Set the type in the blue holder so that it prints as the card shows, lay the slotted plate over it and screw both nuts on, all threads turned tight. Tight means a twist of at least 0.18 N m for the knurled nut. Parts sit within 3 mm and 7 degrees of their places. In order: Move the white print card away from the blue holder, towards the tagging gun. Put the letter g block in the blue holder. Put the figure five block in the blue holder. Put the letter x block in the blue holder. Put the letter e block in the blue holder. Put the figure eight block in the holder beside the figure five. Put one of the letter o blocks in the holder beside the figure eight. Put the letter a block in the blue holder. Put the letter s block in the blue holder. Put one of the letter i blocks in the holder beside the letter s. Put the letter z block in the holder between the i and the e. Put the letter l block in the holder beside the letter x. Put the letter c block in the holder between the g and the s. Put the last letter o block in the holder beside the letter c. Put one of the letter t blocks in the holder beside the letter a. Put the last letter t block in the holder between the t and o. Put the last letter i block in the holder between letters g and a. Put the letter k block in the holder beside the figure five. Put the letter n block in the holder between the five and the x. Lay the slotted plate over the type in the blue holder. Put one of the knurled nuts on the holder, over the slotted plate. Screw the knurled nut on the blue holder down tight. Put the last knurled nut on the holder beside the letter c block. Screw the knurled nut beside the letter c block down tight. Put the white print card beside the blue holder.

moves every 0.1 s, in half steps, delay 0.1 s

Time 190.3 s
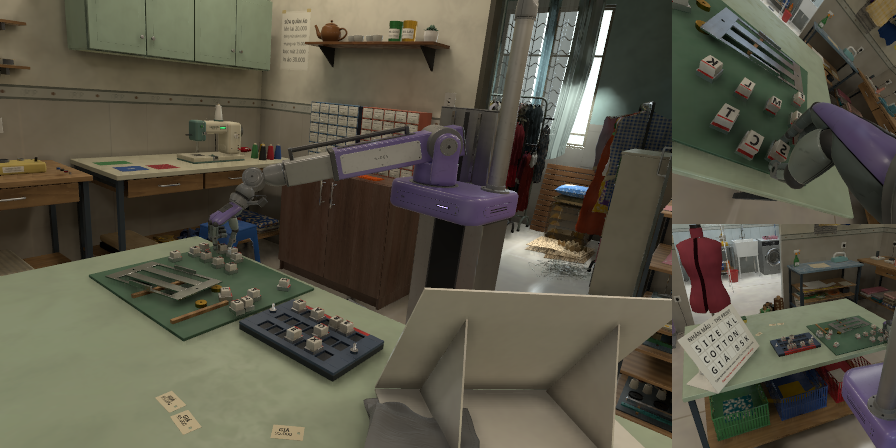C516 R421621593500600500422500438012t515526622i515570623m507536587r491532578l482532570e464564616

Rt500505500i500497500
Ri500499500
Rt501504498i501497499m500500499r500499498l500500499
Rt501505498i501494499m500498496r500499496l501499496
Rt501506498i501493499
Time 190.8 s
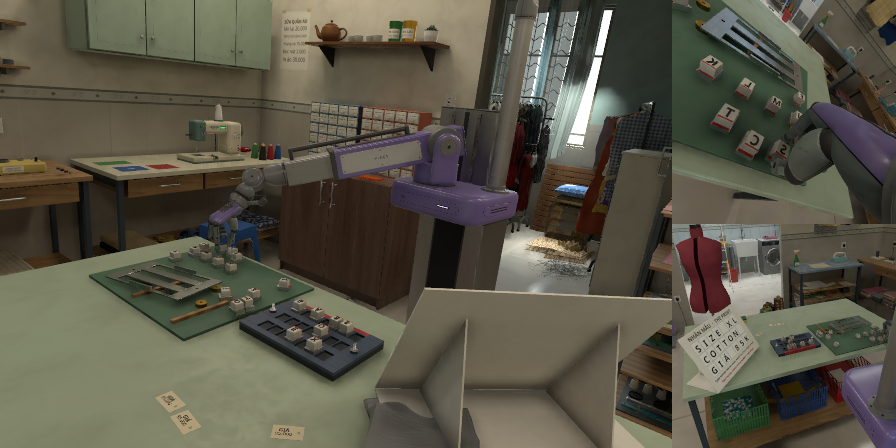C516 R421621593500600500422500438006t515531622i515566623m507536586r491532578l482532570e464564616

R501490501m500498496r500499496l501499496
R501474501m500498496r500499496l501499496
R501456501m500498496r500499496
R500440500m500499496r500499496l501500497
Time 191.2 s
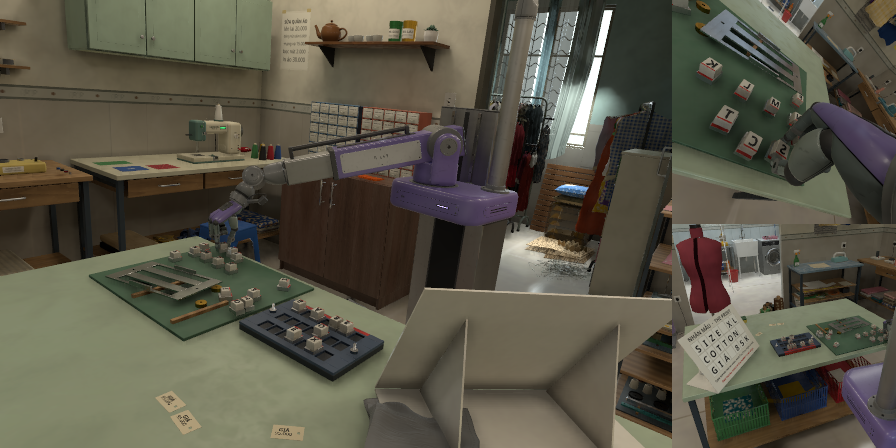C516 R421619593500600500422500438004t515531622i516565623m507534581r492530573l483531565e465563616

R500446500r500499496
R500470500
Rm500500497r500500497
hold
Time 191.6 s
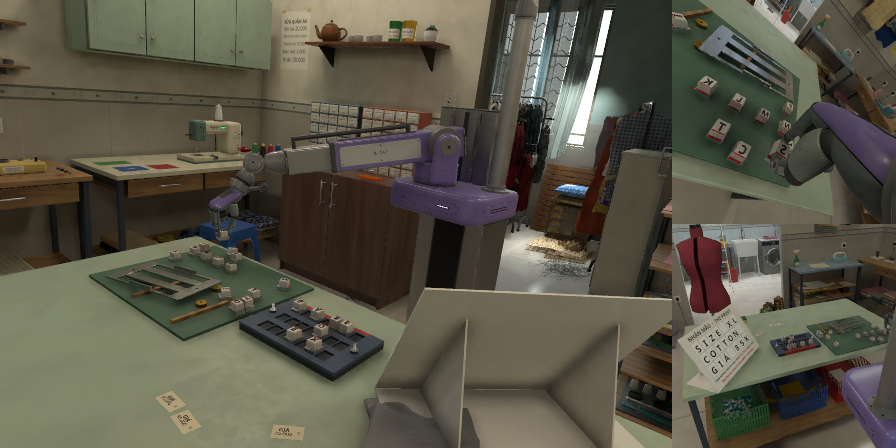C516 R421609593500600500422500438003t515531622i516565623m507533578r492529570l483531561e465555616

hold
R508484489500498500500
R514470472
R526470444500498500500
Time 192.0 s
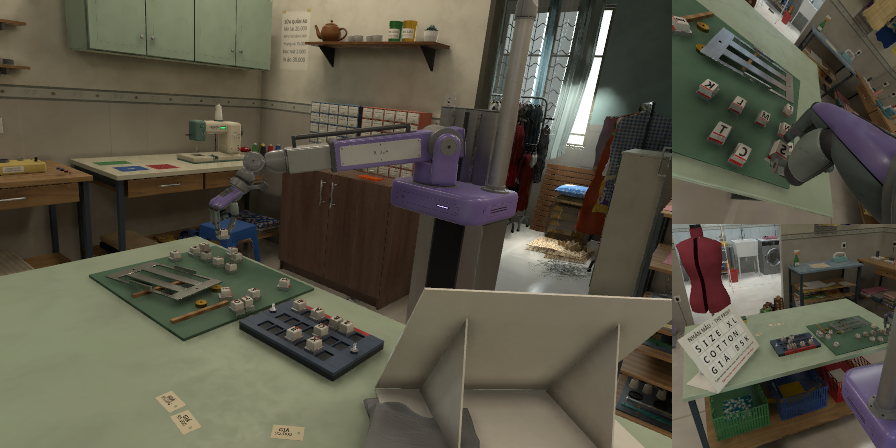C516 R422608592500600500422500437003t515531622i516565623m507533575r492529569l483531561e465554616

R536480420500496500500
R545490402499494501500
R549496392499494501500
R552498386499494499500
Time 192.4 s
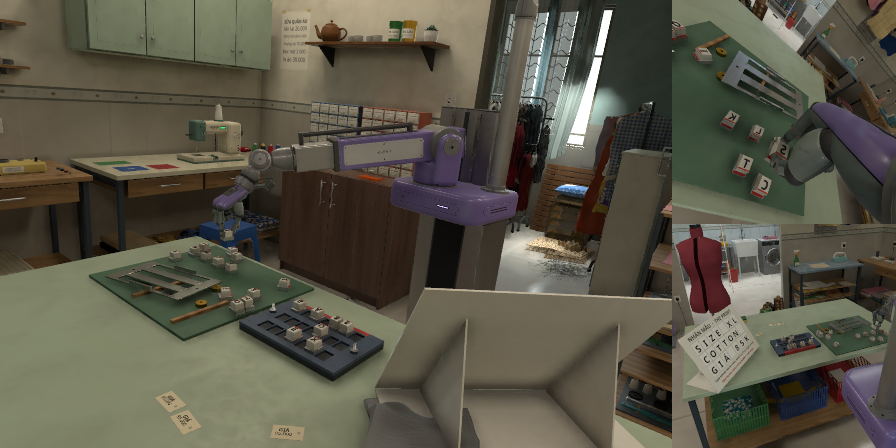C516 R429604574500600500424500435003t515531622i516565623m507533575r492529569l483531561e471550604

R552498383499494499500
R554498385500494500500
R554498388500494500500
R552498386497492500500
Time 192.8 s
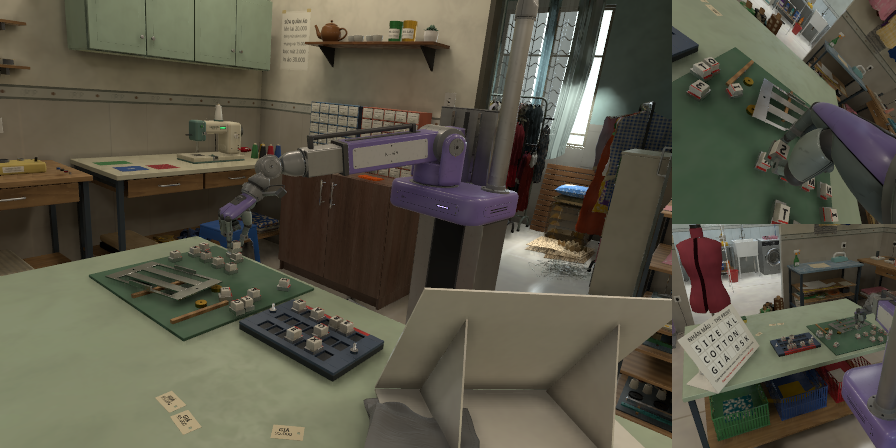C516 R440604550500600501427501432003t515531622i516565623m507533575r492529569l483531561e479550584

R551498388497494500500
R552498386499494499500
R552498386499494499500
R552498386497494500500
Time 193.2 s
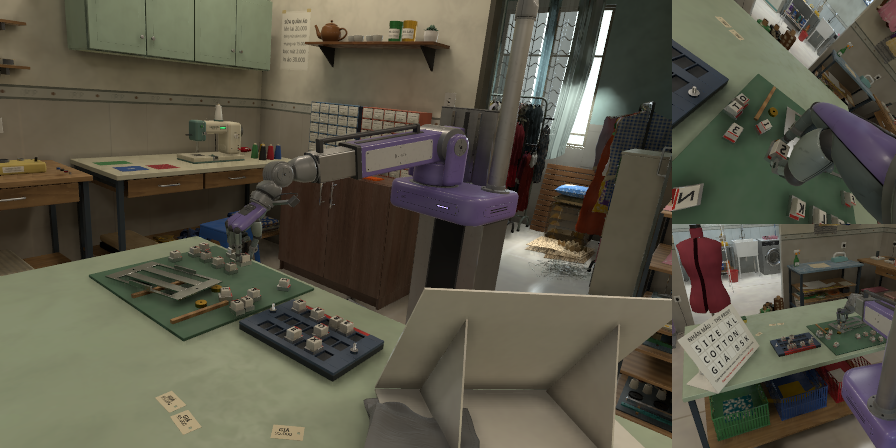C516 R451604526500600501430501428003t515531622i516565623m507533575r492529569l483531561e487550565

R551498388497494500500
R551498388499492501500
R552498386500492500500
R552498386499494499500
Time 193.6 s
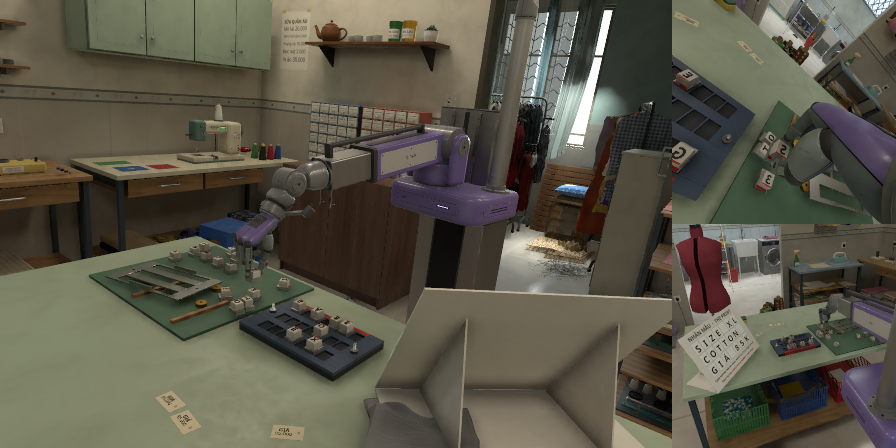C516 R462604502500600501434500425003t515531622i516565623m507533575r492529569l483531561e494550545

R549504392497494500500
R541524412
R530542435499496499500
R517546466
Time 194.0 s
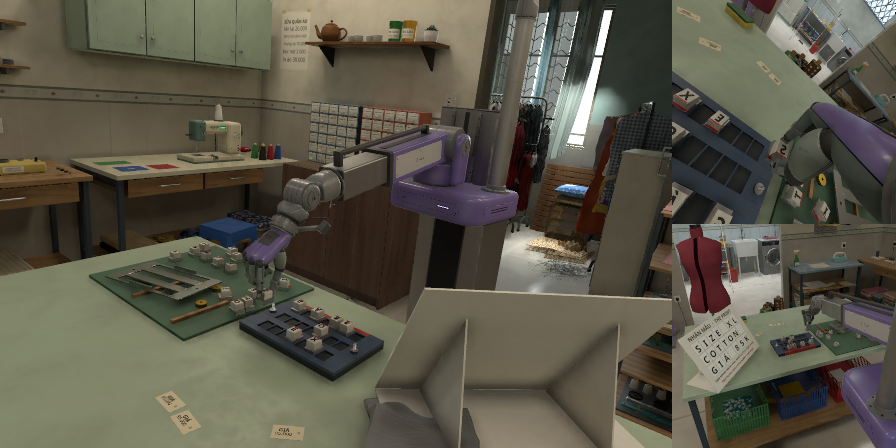C516 R471608481500600500436500423003t515531622i516565623m507533575r492529569l483531561e501552526

R506542489
R500524503
hold
R499498504499500501500
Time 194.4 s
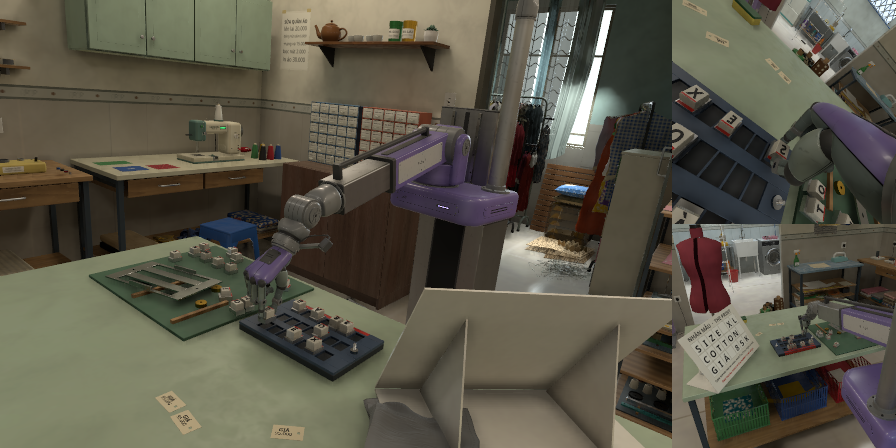C516 R473615478501600500437501422003t515531622i516565623m507533575r492529569l483531561e502560521

hold
R500496503
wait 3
R500504503
R500508503500502500500
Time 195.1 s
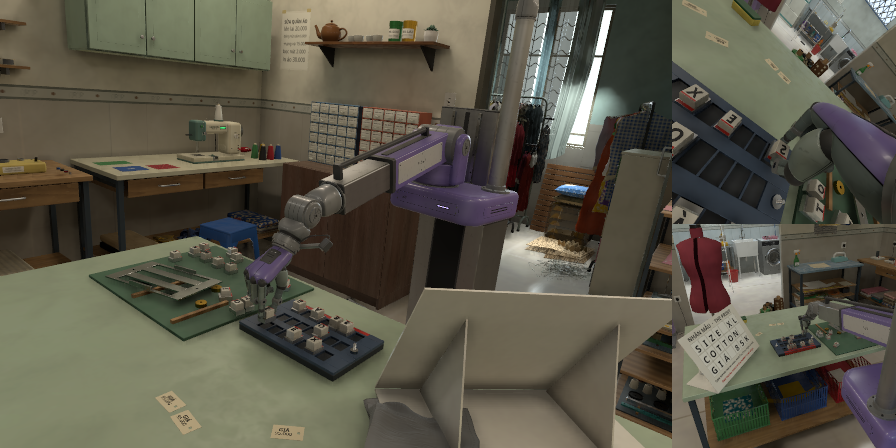C516 R472615478500600500437500422003t515531622i516565623m507533575r492529569l483531561e502560522

R500508500
R500506500
R500506503
R500506503
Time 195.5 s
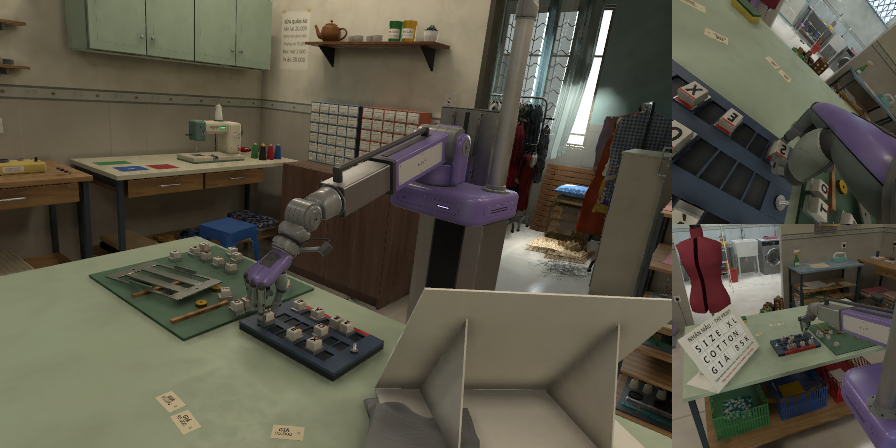C516 R472617478500600500436500423003t515531622i516565623m507533575r492529569l483531561e502562521

R500506503
R500504503
R500502503
hold
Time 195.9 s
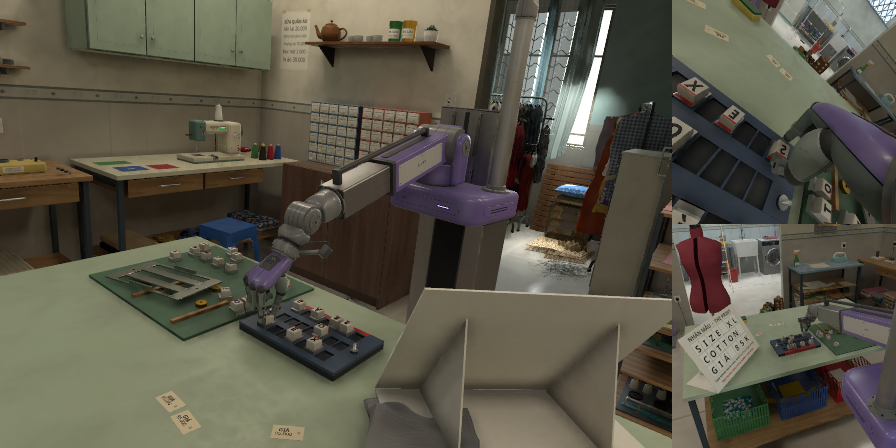C516 R472619478500600500436500423003t515531622i516565623m507533575r492529569l483531561e502563521

hold
Rt500503499i500497499r500500499
Rt500499500i500499500r500500501l499500500
Ri500501500r499500500l499500500
Rt500499500r500500499l501500500
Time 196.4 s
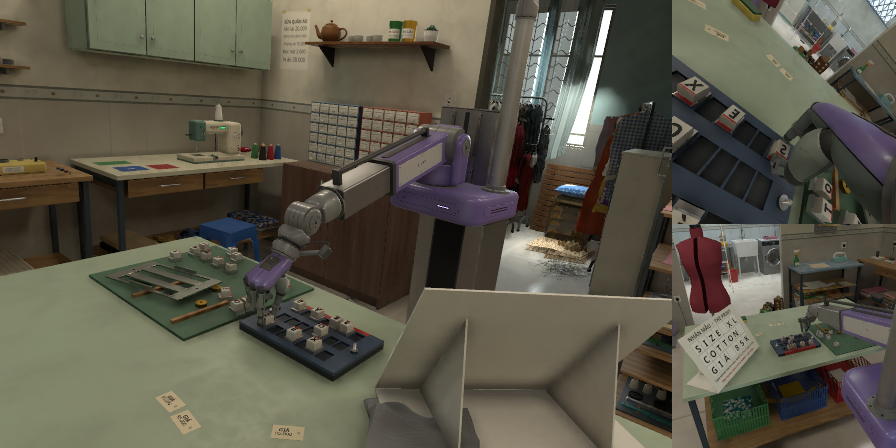C516 R472619478500600500436500423004t515530622i515566623m507533575r492529569l482531561e502563521

Rt500499500i500501500r500500499l501500500
Rt500498500i500501500
Rt500495500i500505500m500500501r500500501l500500501
Ri500506500m500501503r500501503l500500502
Ri499504500m500502505r499502504
Ri499501500m500502506r499502504l500500505
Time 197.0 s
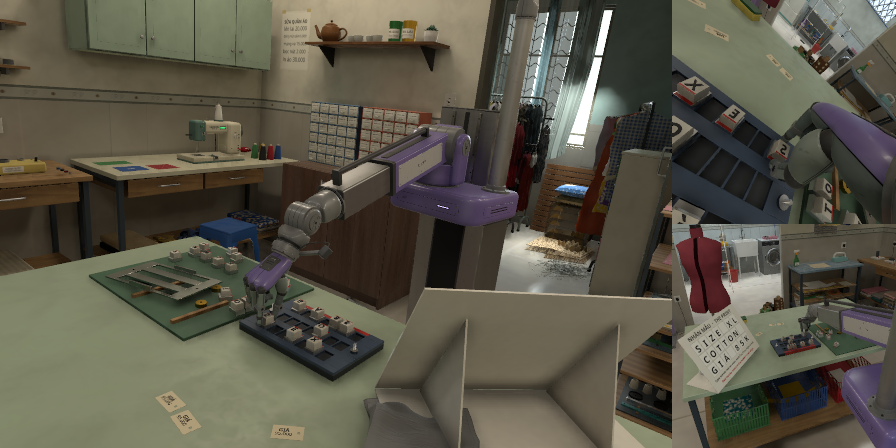C516 R472619478500600500436500423011t515525622i515570623m507533576r492530570l483531561e502563521

R501496501i500499500m500502505r500501503l500500505
Rr500500505l500502507
Rm500501503
R500496503r500500502l500501502
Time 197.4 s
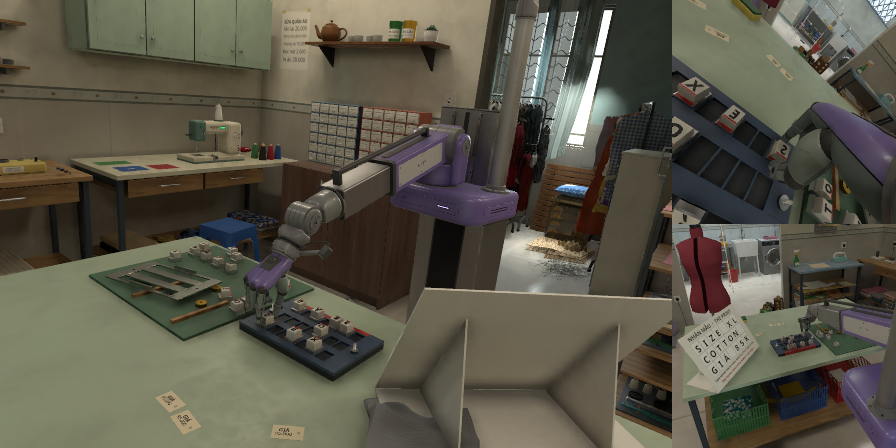C516 R472619478500600500436500423014t515524622i515571623m507536583r491531576l482531567e502563521

R500492503m499501502l500501502
R500486503m499500503
R500476503m500500502
R500464503l500500501
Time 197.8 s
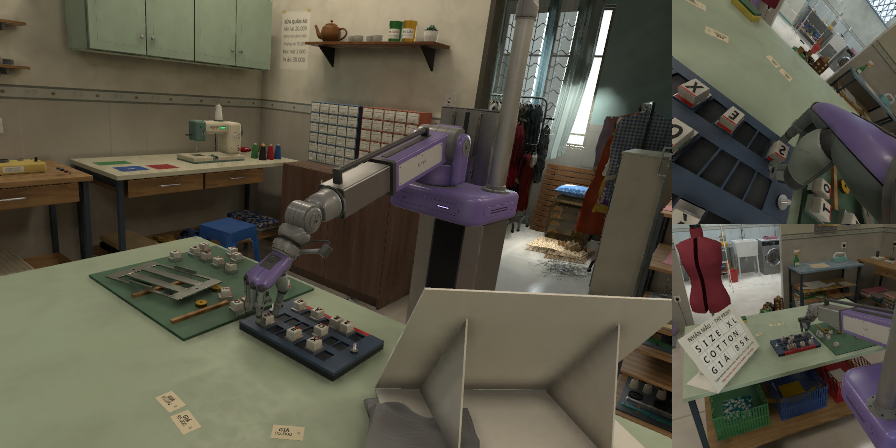C516 R472618478500600500436500423014t515524622i515570623m506536585r491531578l482532570e502562522

R497456506
R493452510500504500500
R479454527500512500500
R460452547500520500500
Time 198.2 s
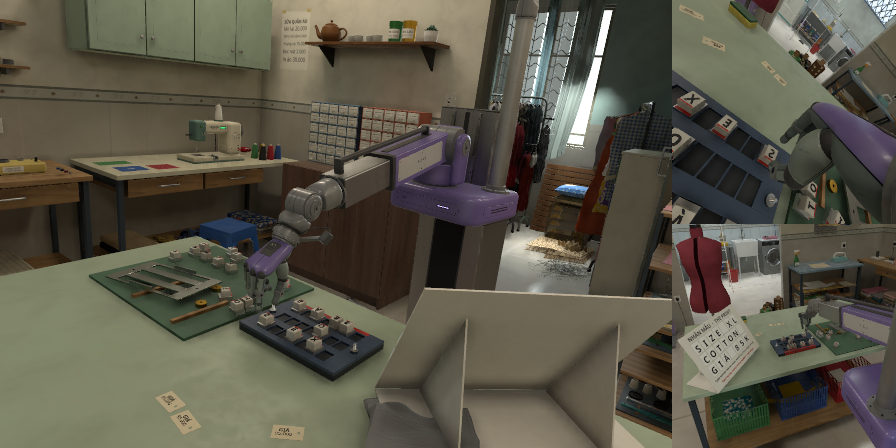C516 R472610479500600500435500424014t515524622i515570623m507536587r491532578l482532570e502555522

R442464572500530500500
R429480584500538500500
R422492594500542500500
R421498596500542500500
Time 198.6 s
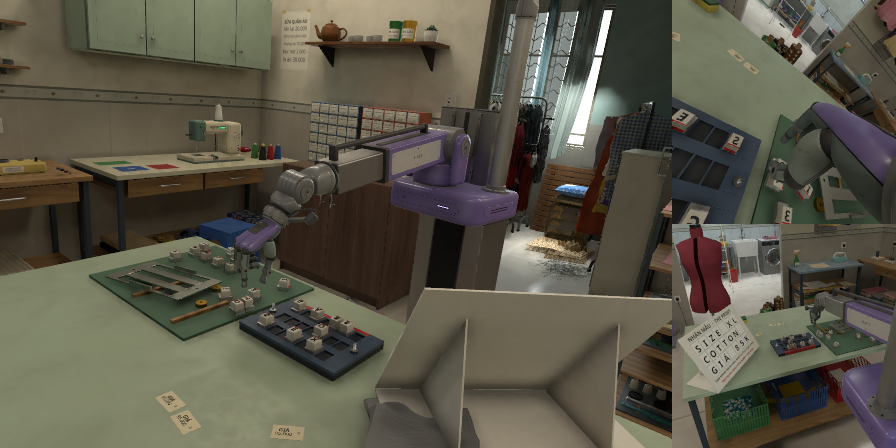C516 R461603492500600500421500438014t515524622i515570623m507536587r491532578l482532570e497549531

R426508590501540501500
R436524577501534501500
R454534556501524501500
R475538531501514501500
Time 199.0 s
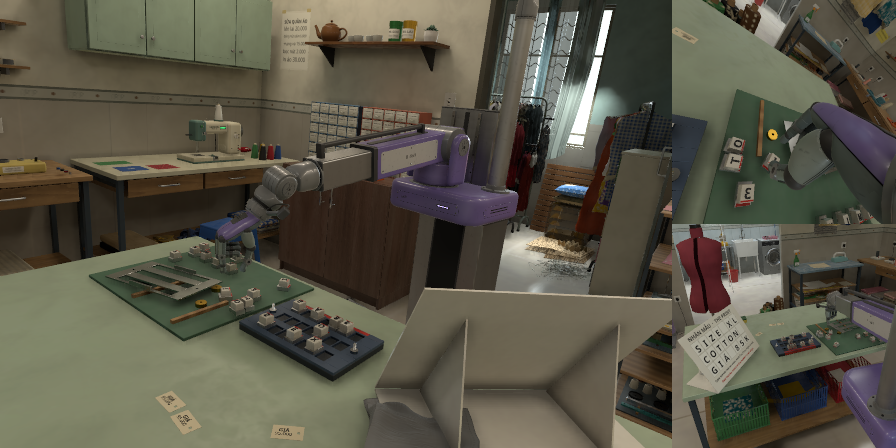C516 R446605510501600499407500462014t515524622i515570623m507536587r491532578l482532570e488551541

R492530511
R499516504
hold
hold
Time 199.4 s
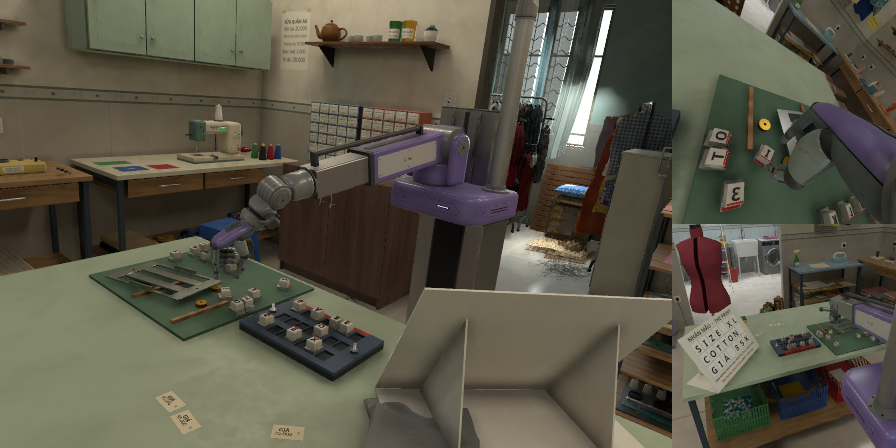C516 R442611513500600500405500468014t515524622i515570623m507536587r491532578l482532570e486556543

hold
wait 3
R501512496
R501528490
R500536492
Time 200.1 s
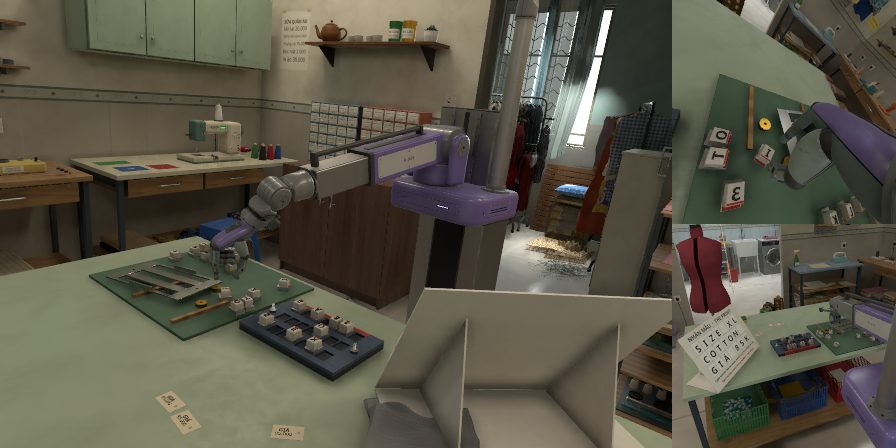C516 R442612513500600500405500468014t515524622i515570623m507536587r491532578l482532570e486557542

R500536497
R501528501
R500520503
R500510503
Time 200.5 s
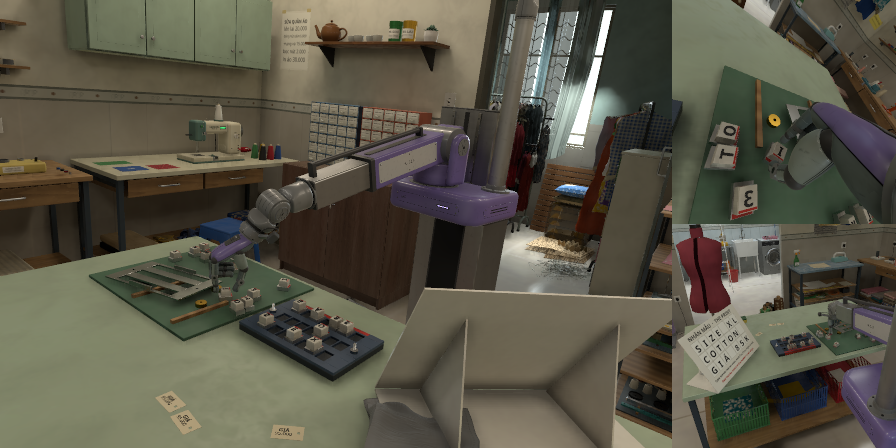C516 R442620512500600500405500468014t515524622i515570623m507536587r491532578l482532570e486564541

hold
hold
Rt500502500i500498500
Rt500505500i500495500
hold
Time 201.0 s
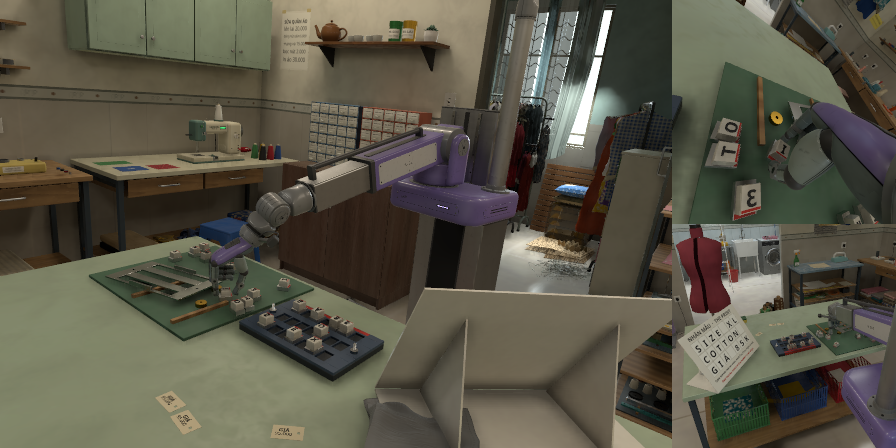C516 R442621512500600500405500468014t515525622i515570623m507536587r491532578l482532570e486565541

Rt500504500i500494499
Rt500504500
Rt500502500i500501500
Rt500504499i500497500m500500499r500499498l501500499
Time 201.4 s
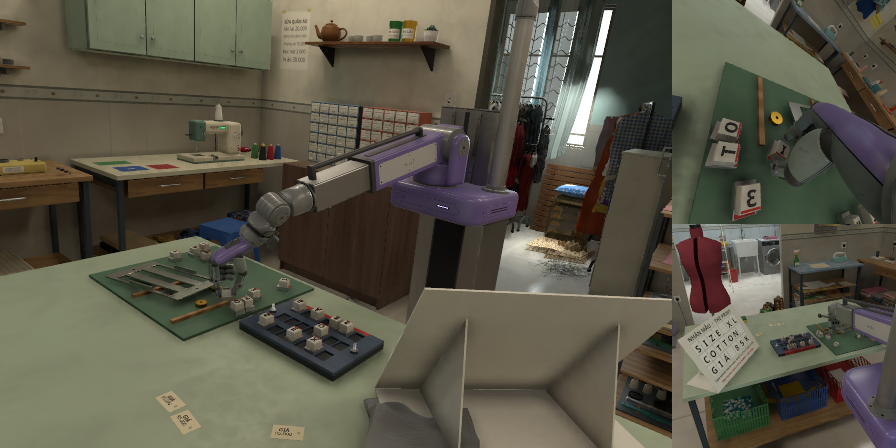C516 R442621512500600500405500468007t515529622i515565622m507536587r491532578l482532570e486565541

Rt501505498i501494499m500498496r500499496l501499496
R501496501
R501482501i501494499m500498496r500499496l501499496
R500464500m500498496r500499496l501499496
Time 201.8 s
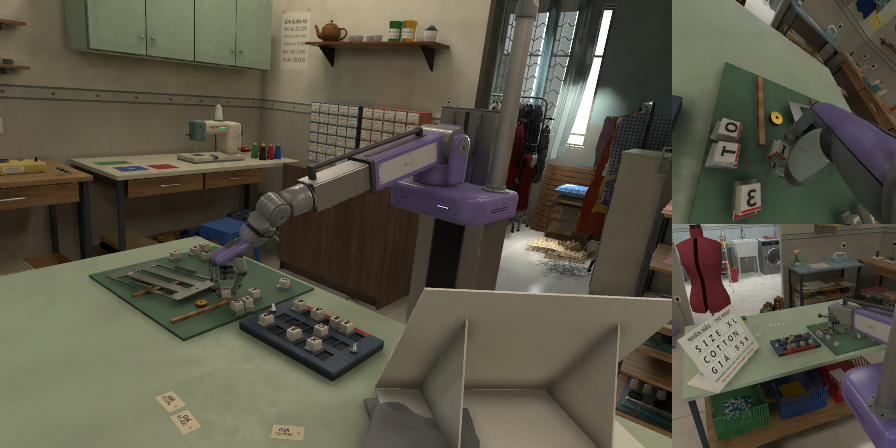C516 R442621512500600500405500468005t515530622i516564622m507535584r492531575l482531567e486565541

R499446501m500498496r500499496
R500440503m500499496r500499496l501500497
R500456503
Rm500500497r500500496
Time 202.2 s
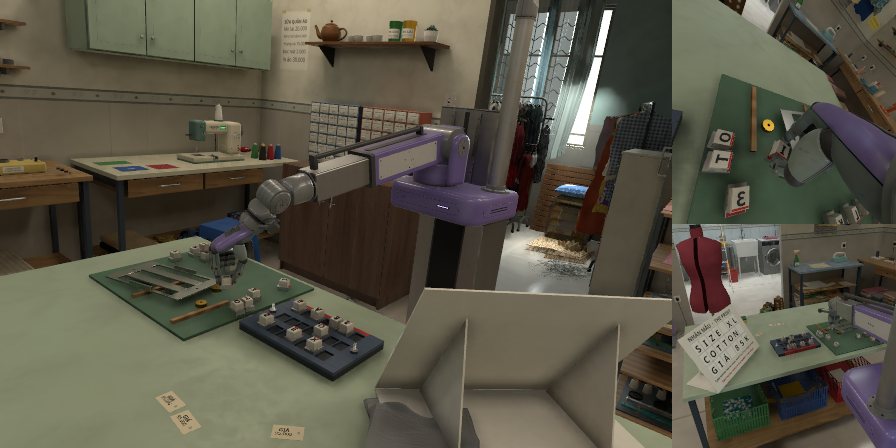C516 R442611512500600500405500468004t515530622i516564622m507533579r492529571l483531563e486557541

hold
hold
R511482491500494500500
R525468477500488500500
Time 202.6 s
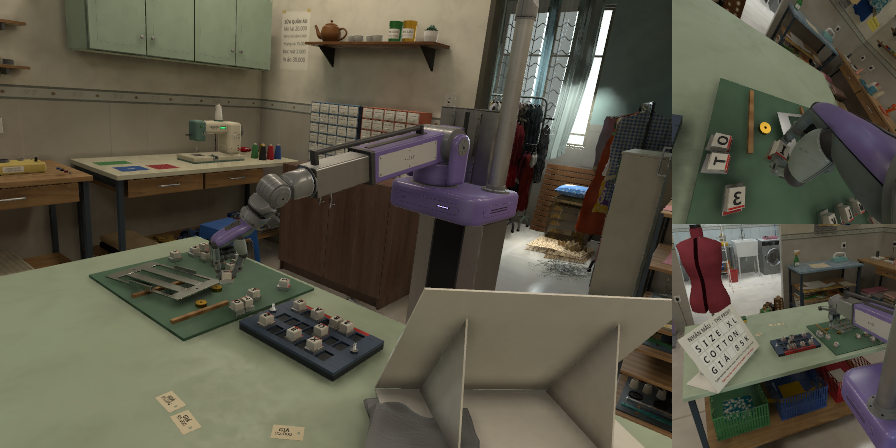C516 R442610512500600500405500468004t515530622i516564622m507533576r492529569l483531561e486555541

R547468451500480500500
R567480428500472500500
R581490414500464500500
R586496408499460499500
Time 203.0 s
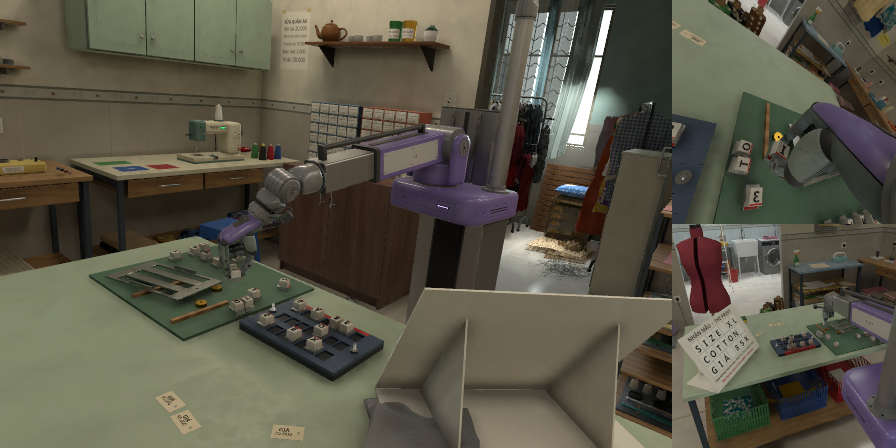C516 R451604502500600500411500455004t515530622i516564622m507533576r492529569l483531561e492551536

R591498404499460499500
R591502404499460499500
R578522420499466499500
R561542437499472499500
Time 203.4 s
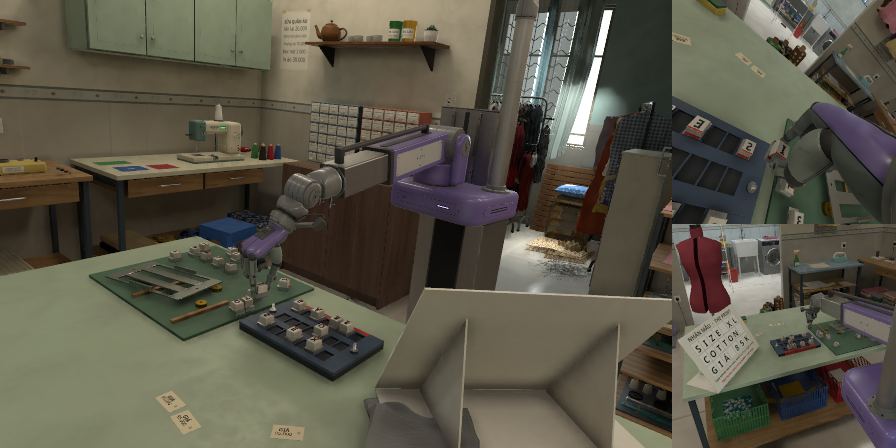C516 R469604482500600501427500432004t515530622i516564622m507533576r492529569l483531561e503551524

R533548466499484499500
R514546488
R501528501
hold
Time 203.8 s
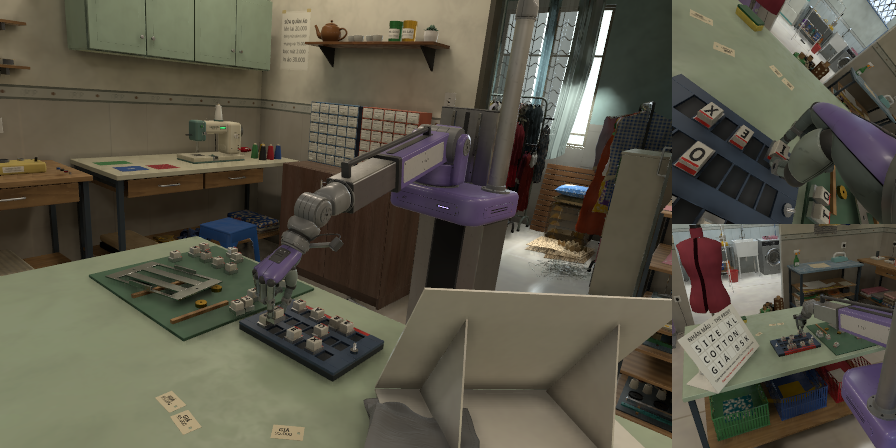C516 R478614473500600501436501423004t515530622i516564622m507533576r492529569l483531561e507558517

hold
hold
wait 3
R500502503
R499508501500498500500
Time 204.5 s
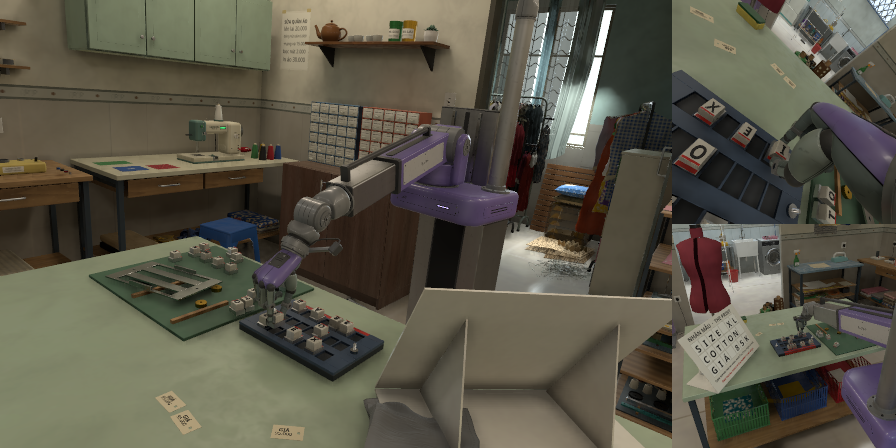C516 R478615474500600500436500423004t515530622i516564622m507533576r492529569l483531561e507560517

R499510501
R500508500
R501506501
R500504503
